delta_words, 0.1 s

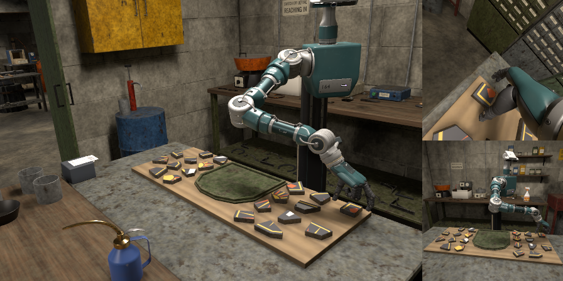R 425 576 1003, 0 100 0, 78 0 -62, 93, tips 15 -7 124, 24 101 125, 6 101 126, -10 40 66, -21 39 60. Base. Camera 636, -2 32 95, 100 6 0

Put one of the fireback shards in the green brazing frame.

R away 1 close 1t500501501i500500500m500500500r500500499l500500499 B500500500
